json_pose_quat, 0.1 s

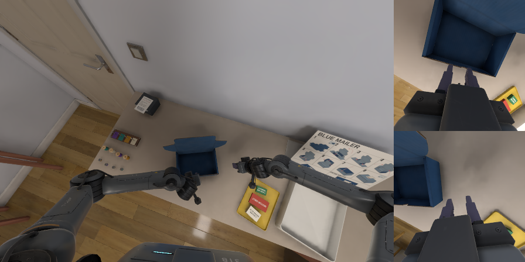R 357 -215 999, 19 24 -95, 33 -93 -17, 32. L 270 32 1000, 30 -7 -95, 32 -93 17, 32. Base. Head 5 69. Camera 216 5 1840, 36 3 -93, 9 -100 0
{"right": {"position": [0.357, -0.215, 0.999], "rotation": [0.107, -0.976, -0.155, -0.113], "gripper": 0.032}, "left": {"position": [0.270, 0.032, 1.000], "rotation": [0.061, 0.972, 0.175, 0.144], "gripper": 0.032}, "base": [0.000, 0.000, 0.000], "head": [0.089, 1.199]}

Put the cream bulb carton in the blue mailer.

{"right": {"position": [0.336, -0.224, 0.995], "rotation": [0.096, -0.974, -0.177, -0.105], "gripper": 0.057}, "left": {"position": [0.272, 0.041, 1.004], "rotation": [0.070, 0.975, 0.145, 0.155]}, "head": [0.092, 1.199]}
